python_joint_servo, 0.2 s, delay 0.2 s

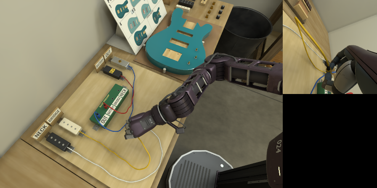R joints 52 31 -67 116 22 -56 14, 513 38 91, 53 4 -85, 43 85 31, 2, tips 15 28 90, 15 48 92, 5 37 55, -8 34 50, -18 33 45. Torso joints 712. Base. Camera 414 196 656, 18 -48 -86, -93 -38 1
arm.servo_j([0.906, 0.541, -1.176, 2.028, 0.385, -0.976, 0.252])
arm.gripper.move(0.002)
arm.move_thumb(0.015, 0.028, 0.090)
arm.move_index(0.015, 0.048, 0.092)
arm.move_middle(0.005, 0.037, 0.055)
arm.move_ring(-0.008, 0.034, 0.050)
arm.move_little(-0.018, 0.033, 0.045)
torso.move(0.712)
base.move(0.000, 0.000, 0.000)

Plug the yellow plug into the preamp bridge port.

arm.servo_j([0.824, 0.520, -0.929, 2.015, 0.396, -1.085, 0.602])
arm.gripper.move(0.000)
arm.move_thumb(0.015, 0.032, 0.088)
arm.move_index(0.016, 0.044, 0.089)
arm.move_middle(0.005, 0.038, 0.054)
arm.move_ring(-0.008, 0.035, 0.049)
arm.move_little(-0.018, 0.033, 0.044)
